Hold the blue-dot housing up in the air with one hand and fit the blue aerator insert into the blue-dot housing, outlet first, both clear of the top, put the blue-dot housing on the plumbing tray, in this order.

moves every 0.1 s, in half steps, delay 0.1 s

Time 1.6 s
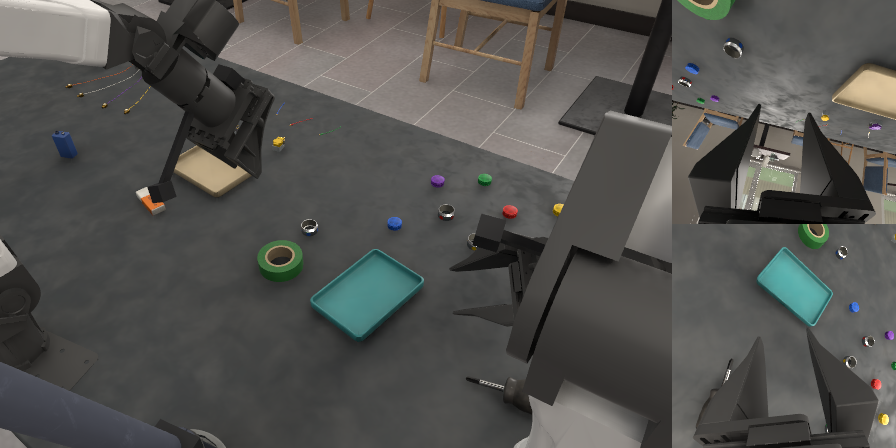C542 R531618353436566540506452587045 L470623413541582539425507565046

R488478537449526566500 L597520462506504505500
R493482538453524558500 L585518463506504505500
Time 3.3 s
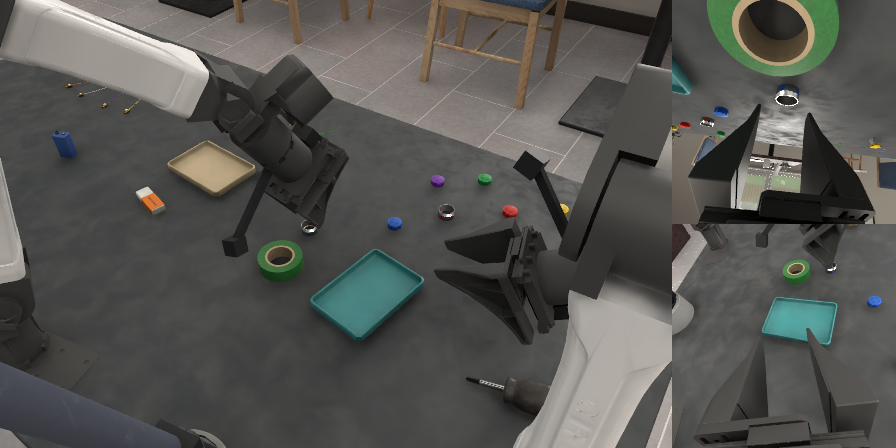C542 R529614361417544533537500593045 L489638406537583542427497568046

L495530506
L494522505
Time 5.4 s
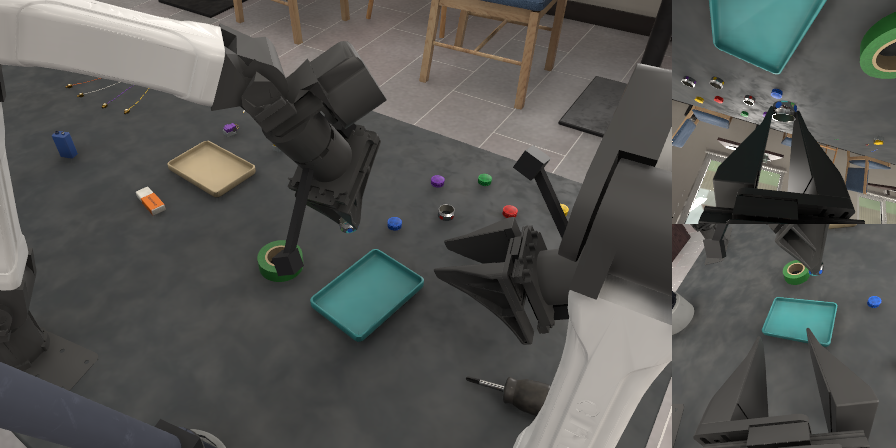C542 R529614361417544533537500593045 L505623385537582544415510552023

L561460414494480492500
L550468430495484494500
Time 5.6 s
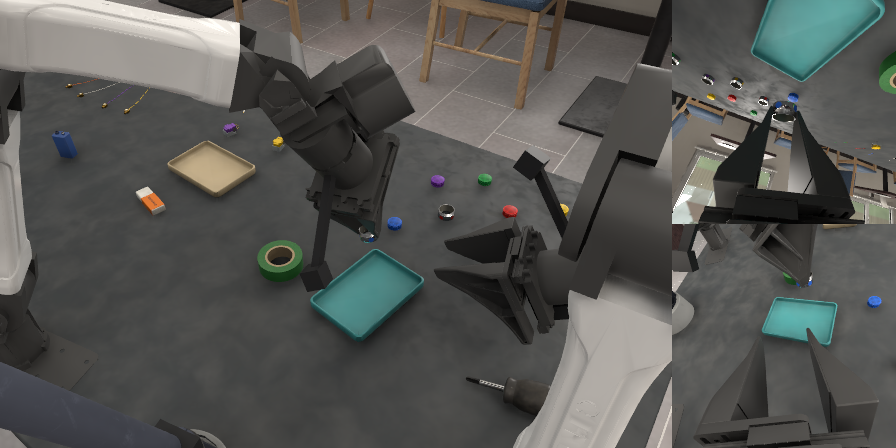C542 R529614361417544533537500593045 L511619376536582545412515545023

L537476447498488494500
L523488468
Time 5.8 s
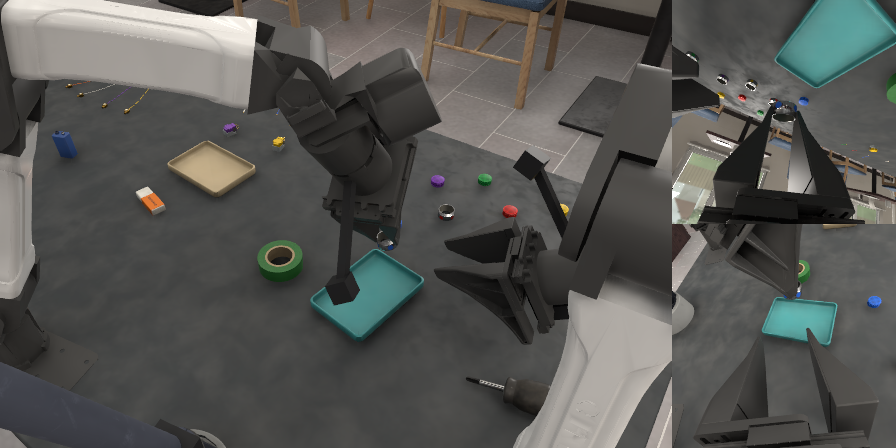C542 R529614361417544533537500593045 L516616370536582545410517540023

hold
L505500494
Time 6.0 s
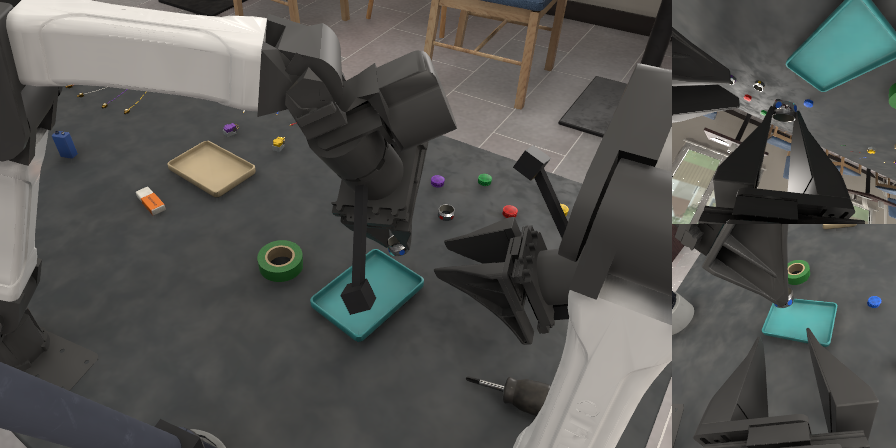C542 R529614361417544533537500593045 L518614367536581545409519538023

L503500498501498502500
hold
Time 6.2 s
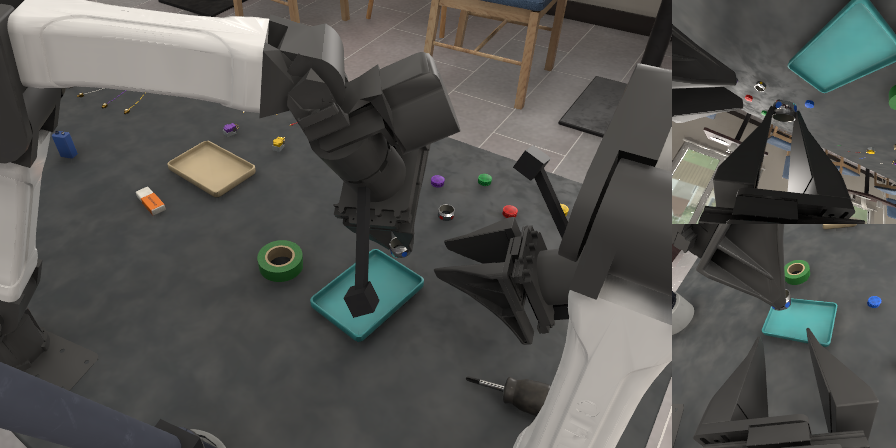C542 R529614361417544533537500593045 L518614366536581545409519538023

hold
R485494506501500502500 L500500500499498498500
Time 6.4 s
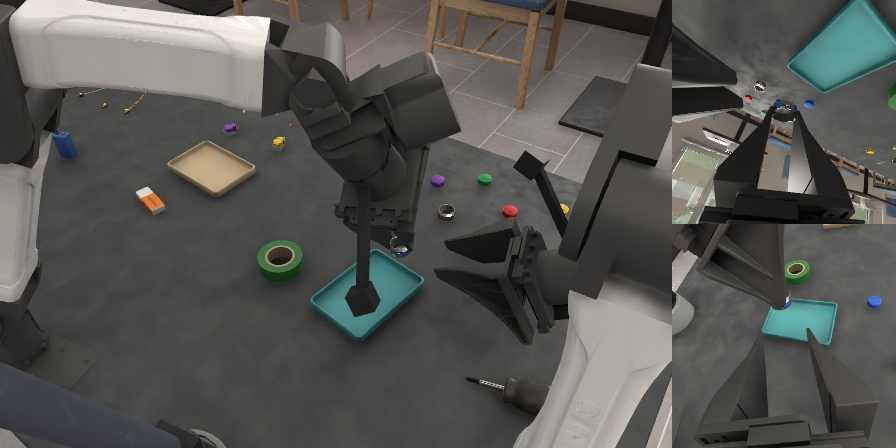C542 R529614361417544533537500593045 L519614366536582546409519537023

R470492510 L498498501498498497500
R454494515503500500500 L498498501498496497500
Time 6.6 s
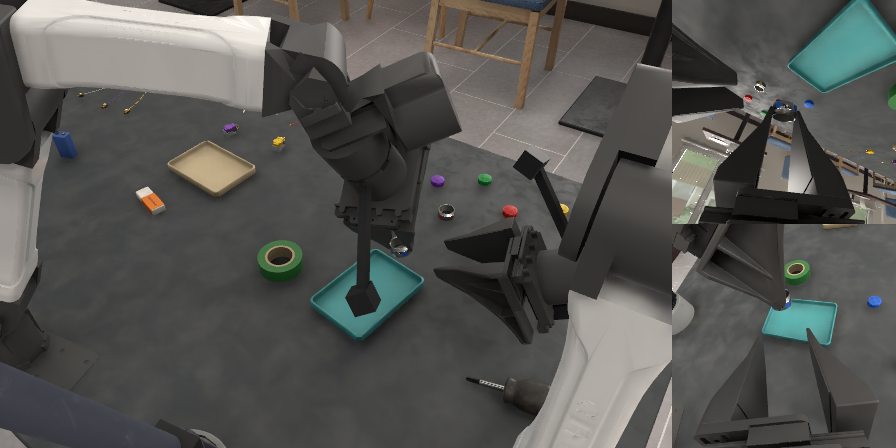C542 R529614361417544533537501593045 L519614366536582546409519537023

R445494517
R448496517 L496496498499498496500
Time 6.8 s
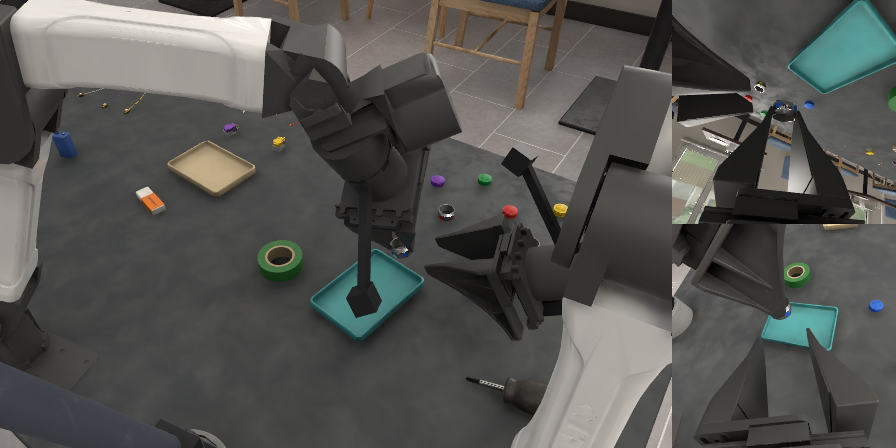C542 R527614362417544533537501593045 L519614367536582545409520536023

R456498515 L496496498499498496500
R470500510
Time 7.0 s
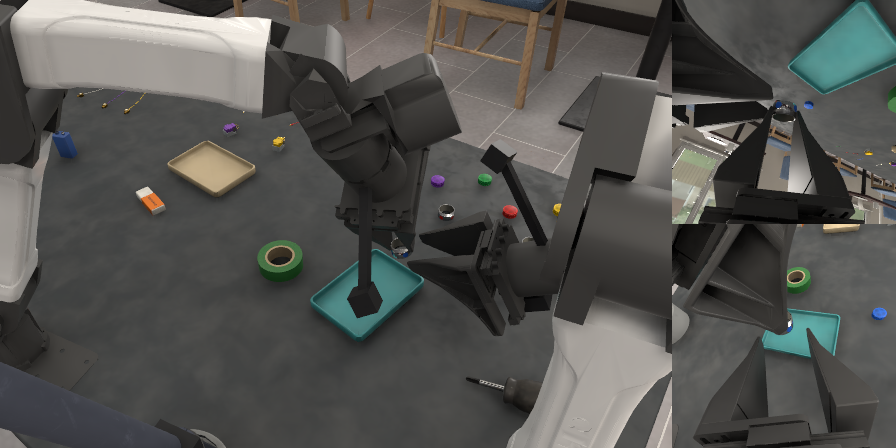C542 R521614364417544534537500593045 L519614366536582545409520536023

R478500504
hold
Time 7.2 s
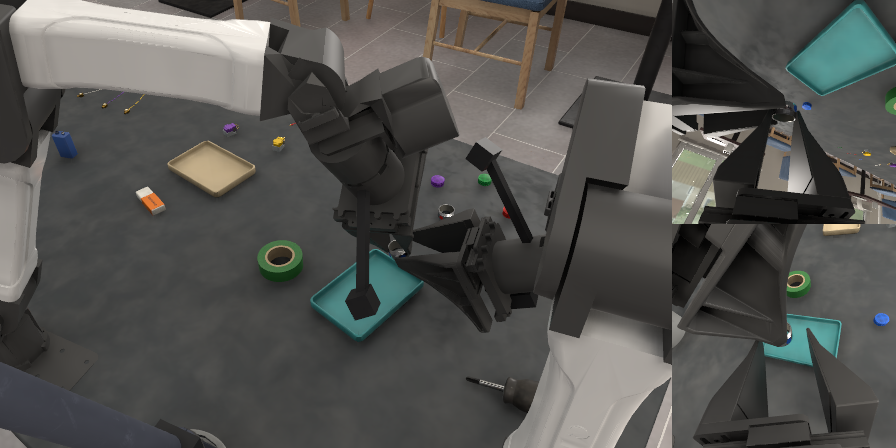C542 R518614365417544534538500593045 L518615366535582545409520535023

R492496499
hold
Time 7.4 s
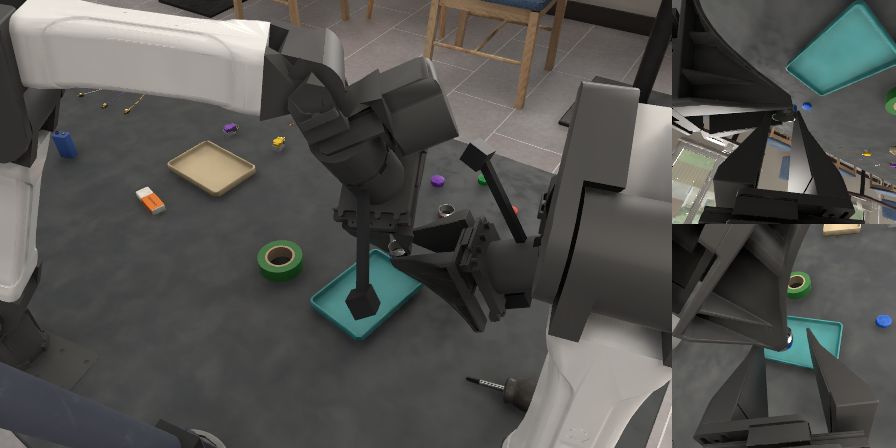C542 R517615365417544534538500593045 L518615366535582545409520535023

hold
R494494499501498502460
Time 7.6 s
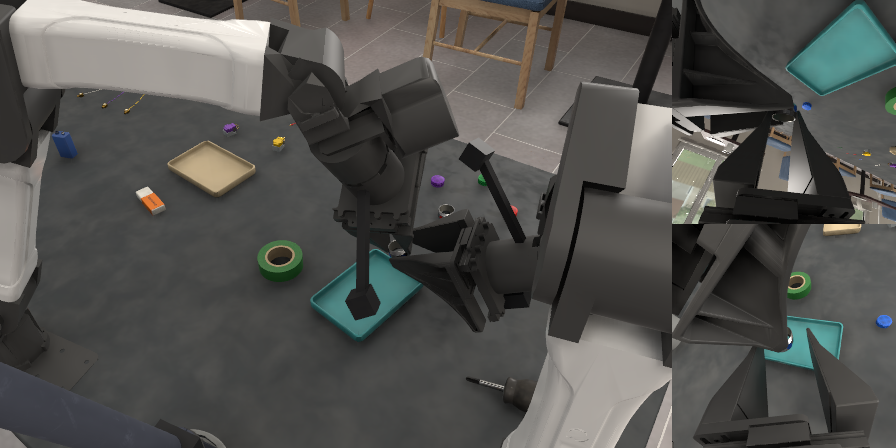C542 R517615365417544534538500593045 L518615366535582545409520535023

R494494499501498502460
R496494498501500502466
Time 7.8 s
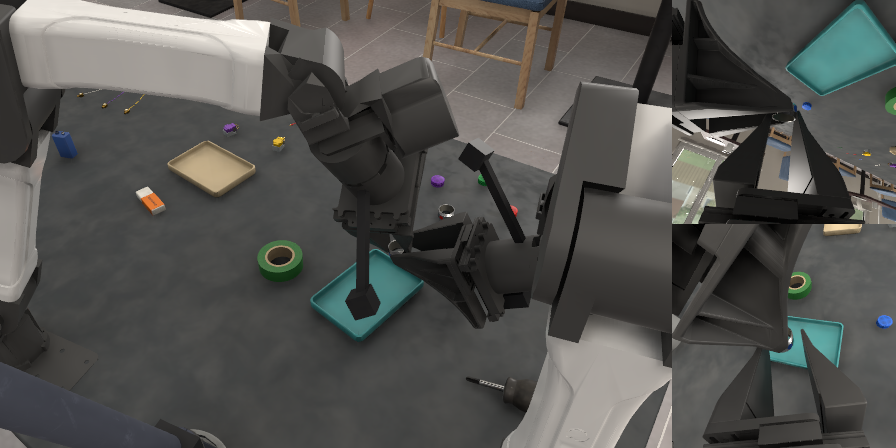C542 R517615365417544534538500593034 L518615366535582545409520535023

R497494500501500502500
R497494500
hold
